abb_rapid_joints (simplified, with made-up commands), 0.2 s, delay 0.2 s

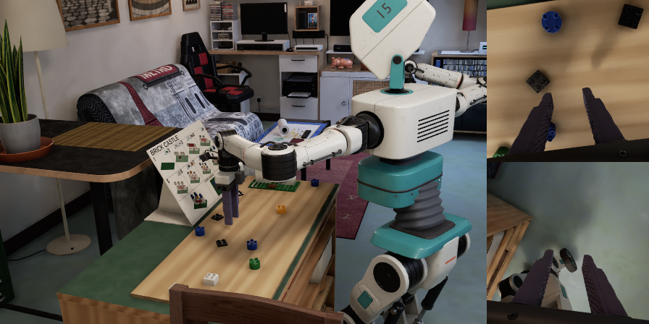R joints 134 92 -111 133 -75 108 -97, 280 -370 194, 0 0 -100, -63 -78 0, 44. L joints 90 98 -93 114 -91 87 47, 323 487 84, 0 -1 -100, 51 -86 1, 44. Torso joints 332. Base. Camera -897 1406 803, 74 -59 -33, -64 -77 -4
T_ROB_R: MoveAbsJ [133.9,91.9,-110.9,132.8,-74.9,107.7,-97.5], v10, fine, tool0;
T_ROB_R: g_MoveTo 43.5;
T_ROB_L: MoveAbsJ [90.1,97.8,-92.8,113.7,-90.9,87.3,46.6], v10, fine, tool0;
T_ROB_L: g_MoveTo 44.4;
Set_torso [332.2];
Set_base [0.0,0.0,0.0];

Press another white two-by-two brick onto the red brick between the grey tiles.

T_ROB_R: MoveAbsJ [132.8,91.9,-110.0,132.9,-75.0,107.5,-97.5], v30, fine, tool0;
T_ROB_L: MoveAbsJ [91.5,111.7,-96.2,107.1,-92.0,85.8,26.6], v400, fine, tool0;
Set_torso [333.1];
